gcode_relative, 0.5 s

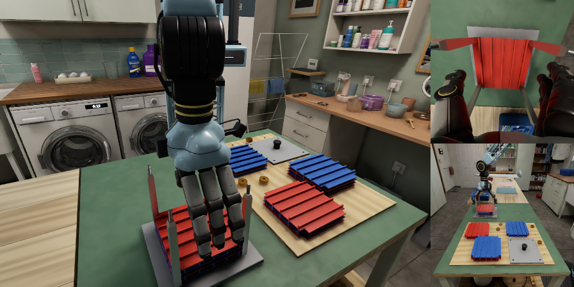R 868 10 115, 0 0 -100, 92 39 0, 152, tips 0 -90 176, 30 98 174, 0 88 179, -30 99 174. Base. Camera 1213 17 413, -89 7 -44, 7 100 1

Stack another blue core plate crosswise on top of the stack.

G91 G1 X-30.4 Y52.5 Z107.6 A0.0 B0.0 C0.0 S152.0
M100 (thumb) 0.0 -1.2 0.0
M100 (index) 0.0 18.7 -12.5
M100 (middle) 0.0 1.1 -0.6
M100 (ring) 0.0 16.0 -11.4
